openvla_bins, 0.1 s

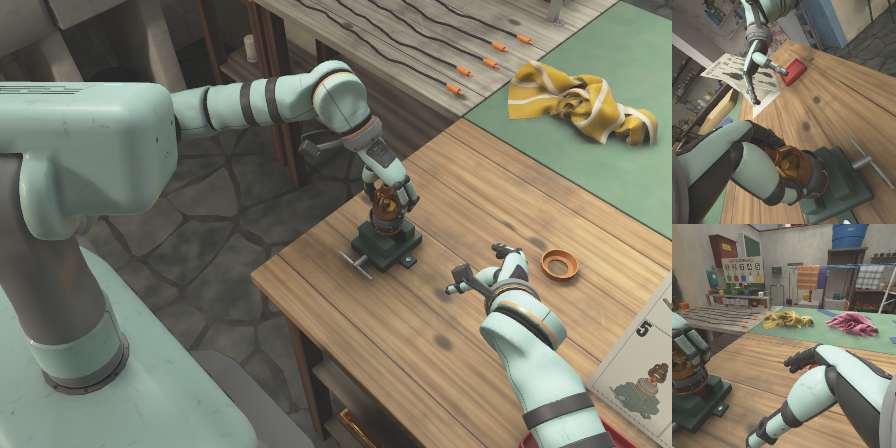R 200 65 846, -41 5 91, 76 -53 37, 81, tips 13 -10 103, 18 89 104, 3 90 105. L 82 -33 956, 6 62 78, -82 -42 40, 39, tips 12 -13 104, 17 -65 105, 3 -64 105. Base. Camera 839, -6 -63 -78

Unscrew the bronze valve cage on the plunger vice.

128 128 128 128 128 128 255 128 128 128 128 128 128 128 128 128 128 128 128 128 129 129 80 126 134 129 128 122 130 127 125 129 128 128 128
